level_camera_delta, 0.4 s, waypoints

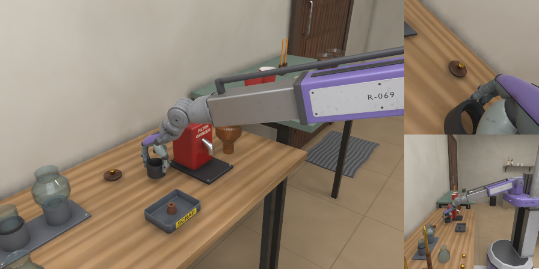R -160 560 886, 0 100 0, -81 0 59, 53, tips 15 12 122, 24 79 123, 6 80 123, -8 29 70, -17 30 61. Base. Camera 620, -1 46 89, 100 3 0

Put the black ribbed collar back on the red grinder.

R501436501499467500485t501521496i499489499m500488498r500499494l501500497
